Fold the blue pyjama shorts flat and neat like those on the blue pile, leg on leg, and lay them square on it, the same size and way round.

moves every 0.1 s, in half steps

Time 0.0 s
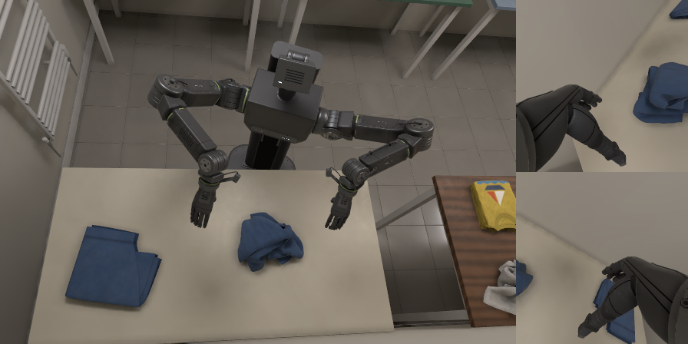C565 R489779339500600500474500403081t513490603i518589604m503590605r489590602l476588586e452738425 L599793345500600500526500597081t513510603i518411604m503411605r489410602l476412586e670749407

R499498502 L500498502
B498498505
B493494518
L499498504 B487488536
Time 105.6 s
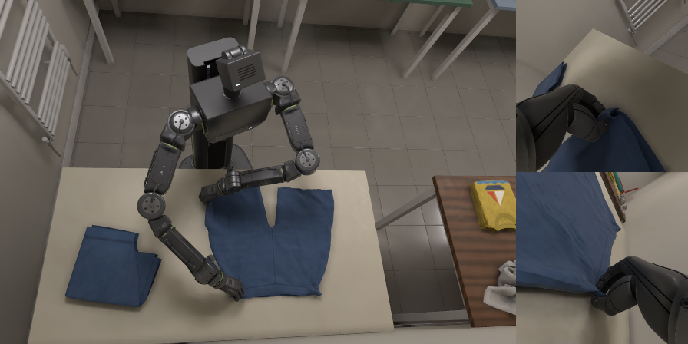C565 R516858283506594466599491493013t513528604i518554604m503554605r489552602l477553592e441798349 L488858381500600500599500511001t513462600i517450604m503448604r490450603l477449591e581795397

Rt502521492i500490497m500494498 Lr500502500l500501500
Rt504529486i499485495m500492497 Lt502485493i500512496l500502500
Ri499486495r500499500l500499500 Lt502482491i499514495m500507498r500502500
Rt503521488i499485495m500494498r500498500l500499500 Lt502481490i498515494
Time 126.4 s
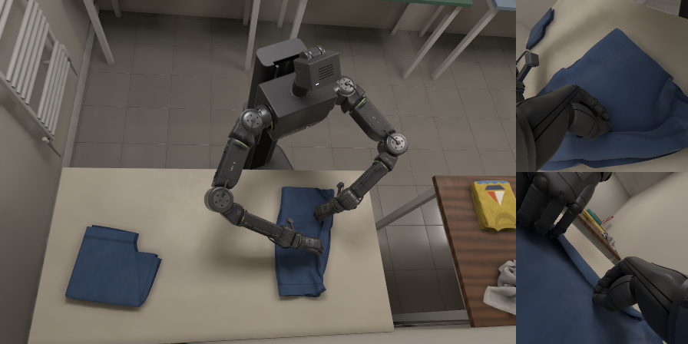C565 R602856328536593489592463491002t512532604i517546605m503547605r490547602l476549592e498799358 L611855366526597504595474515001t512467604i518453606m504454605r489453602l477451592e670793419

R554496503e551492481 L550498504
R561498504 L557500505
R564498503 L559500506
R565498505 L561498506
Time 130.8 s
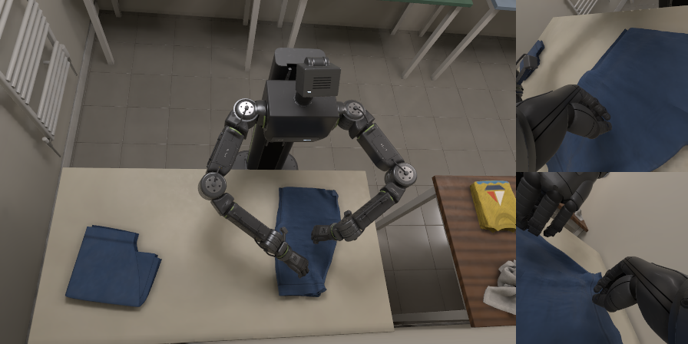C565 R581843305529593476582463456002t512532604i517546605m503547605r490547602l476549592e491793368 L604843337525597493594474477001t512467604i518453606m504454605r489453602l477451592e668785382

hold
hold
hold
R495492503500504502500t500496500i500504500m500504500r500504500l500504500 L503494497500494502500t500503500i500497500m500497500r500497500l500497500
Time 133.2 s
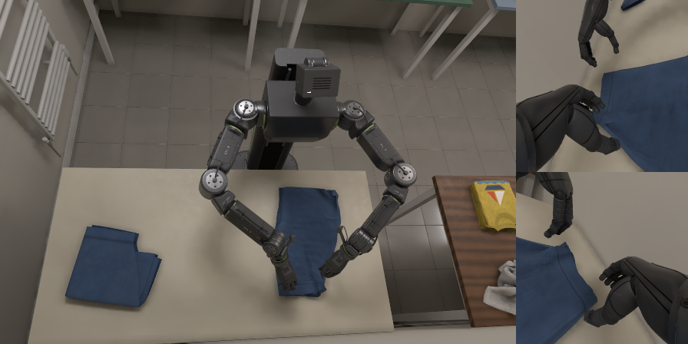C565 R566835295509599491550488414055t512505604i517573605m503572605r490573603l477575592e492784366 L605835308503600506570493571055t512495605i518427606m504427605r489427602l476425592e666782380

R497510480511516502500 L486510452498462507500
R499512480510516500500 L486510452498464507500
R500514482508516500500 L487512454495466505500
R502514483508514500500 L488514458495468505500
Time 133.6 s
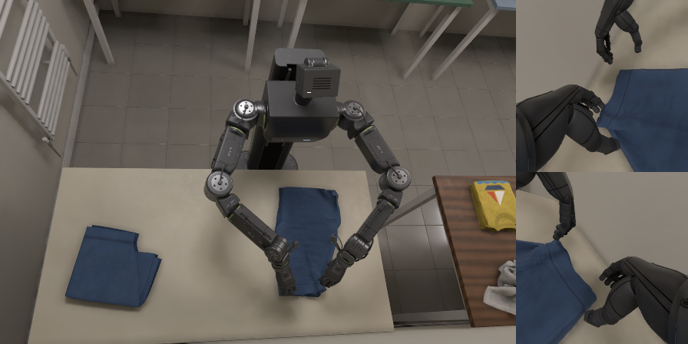C565 R565838291508600497541494409055t512505604i517573605m503572605r490573603l477575592e497785365 L603837299498600505552497585055t512495605i518427606m504427605r489427602l476425592e660783377

R502514483506514501500 L488514460497470505500
R504514483506512501500 L489514462497472505500
R504514485506512501500 L489514464497474505500e459504483
R507514486506510501500 L490514467497476503500
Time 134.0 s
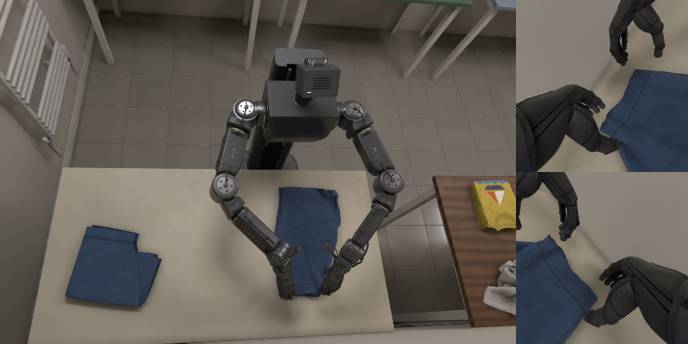C565 R566840288507600500535498406055t512505604i517573605m503572605r490573603l477575592e502786364 L601840292495600503539499592055t512495605i518427606m504427605r489427602l476425592e654785374

R505512488504508501500 L491512473499480502500
R504508493502506501500 L494508483
L498504492498494500500
L498500500498498500500
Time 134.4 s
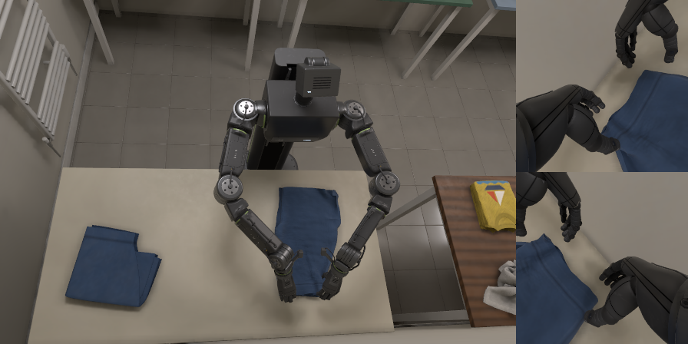C565 R567842286507600502531500405055t512505604i517573605m503572605r490573603l477575592e506786363 L600842288494600502531500595055t512495605i518427606m504427605r489427602l476425592e650785373

hold
hold
hold
hold
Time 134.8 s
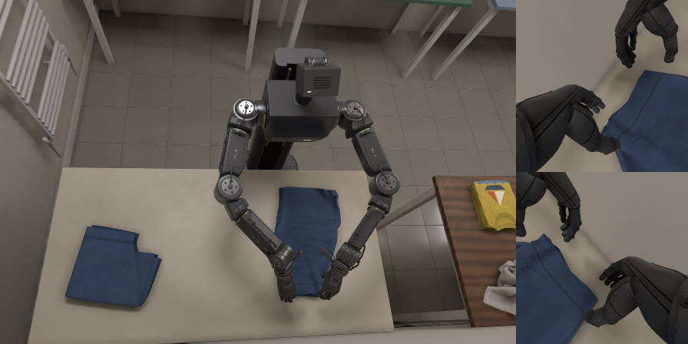C565 R567842286507600502531500405055t512505604i517573605m503572605r490573603l477575592e506786363 L600842289493600502531500595055t512495605i518427606m504427605r489427602l476425592e650785373

hold
R497500503
hold
hold
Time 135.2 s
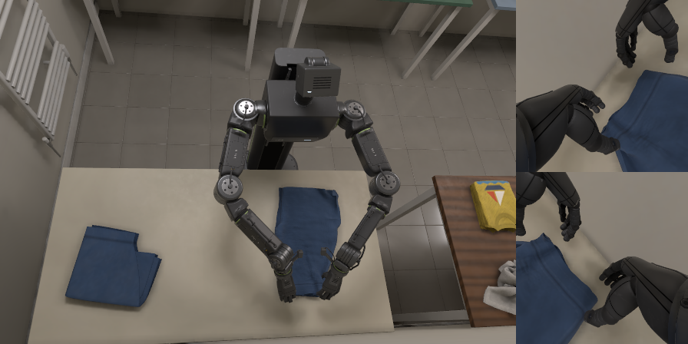C565 R566842286507600502531500405055t512505604i517573605m503572605r490573603l477575592e505786363 L600842289493600502531500595055t512495605i518427606m504427605r489427602l476425592e650785373

hold
hold
R500502500500502500500t500495500i500505500m500505500r500505500l500504498 L499504496502496500500t500506500i500494500m500494500r500494500l500494498
R501508498502506501500t500494500i500506500m500507500r500507500l500505498 L498508490502492500500
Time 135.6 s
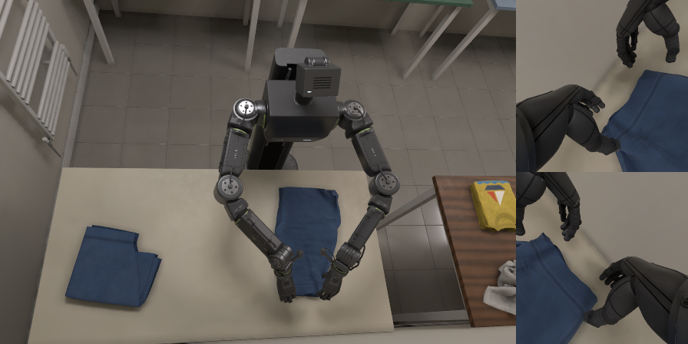C565 R566842286507600502531500405059t512504604i517575605m503575605r490575603l477576591e505787363 L600842288493600502530500595060t512497605i518425606m504425605r489424602l476423591e650785373

R502516493503508503500l500505498 L496516484503488497500
R502522493505510503500 L496522484503486497500r500498500
R502528493505512503500 L496528484505484497500
R503532495505512503500 L497532488505484497500
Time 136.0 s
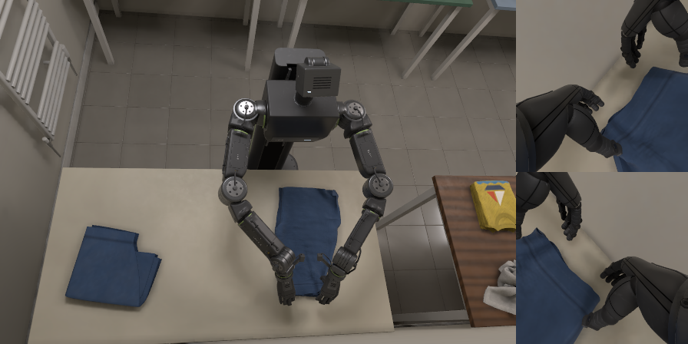C565 R567846284505600505525503403067t512500604i517579605m503579605r490580603l477579590e510788362 L600846285494600505522497597067t512501605i518422606m504421605r489421602l476420590e644787371

R501536498503510503500 L498536492503486497500
R502540500503506503500 L500538498
R500540502 L498542500501496498500
R500540502500502500500 L500540502
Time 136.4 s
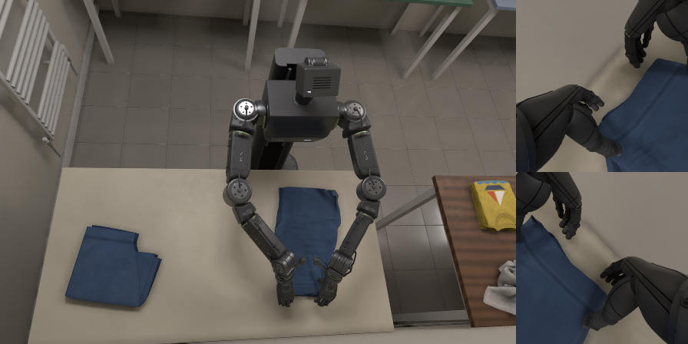C565 R567852284504600506521505402067t512500604i517579605m503579605r490580603l477579590e514792362 L599852284495600506518495598067t512501605i518422606m504421605r489421602l476420590e640791370

R499536504 L499538502
R499532504 L499532504
L499520504
R500510502
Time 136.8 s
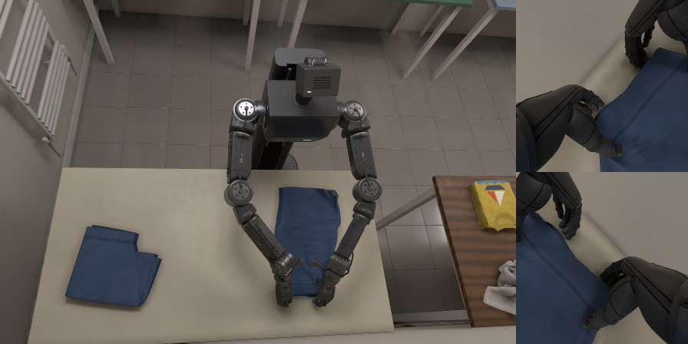C565 R567858284504600506521505402067t512500604i517579605m503579605r490580603l477579590e515795363 L599857284496600506517495598067t512501604i518422606m504421605r489421602l476420590e637794370

hold
hold
Rt501500501 Lt501500500
Lm499500500
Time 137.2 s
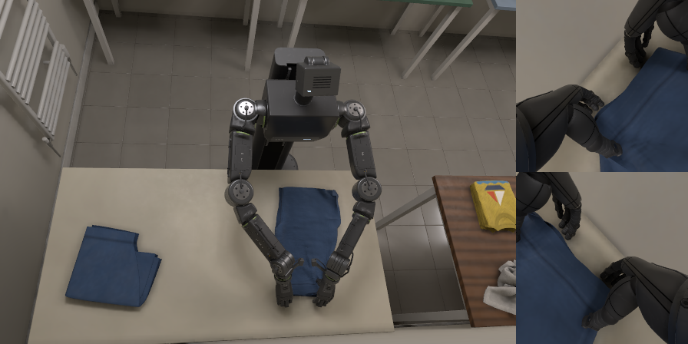C565 R567858284504600505521504402067t512499604i517579605m503579605r490580603l477579590e516795363 L599858284496600506517495598067t512501604i518422606m504421605r489421602l476420590e637794370

R499502504t501504500i500499500m500499500r500496500l500497501 Lt500499500i500498499r500503500l500503501
Rt501513500i500495500m500497500r500493500l500496501 L501502506t500490501i500503500m500503500r500505500l500505502
R498502507t501521499i500490500m500494500 Lt501480500i499508500m500506500
R498502509t502532496i500484500m500490500l499499500 L502502508t502469497i499516501m500510500r500504500
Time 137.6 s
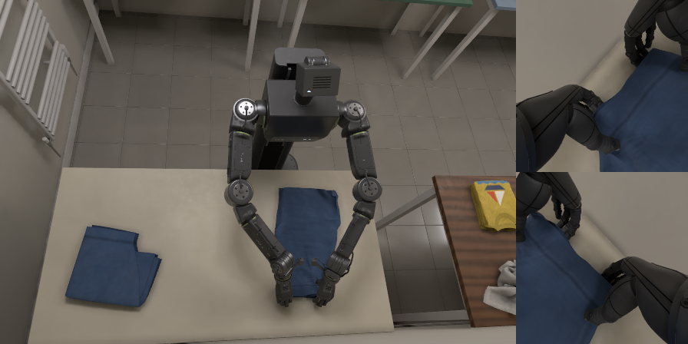C565 R567858284504600506521505402056t513507605i517574605m503577605r490574603l478573592e515795363 L599858284496600506517495598059t512495605i518424606m503422605r489425602l476424591e637794370

R498502509t502527495i500485499m500489500r500495500l499498499 L500502508t502473496i499514500m500510500r500503500l501503500
R498502507t500491500i500502500m500498501r500499500l499500500 L500502508t502476494i500514498m500512499r500508500l500507500
R498502507i500505500m500499501r500498500l500500499 L502502508t501489497i500511498m500512499r500512500l500512500
R498502509t498476502i501508500m500501501 L502500510t500499500i500507499r500514500l500513500
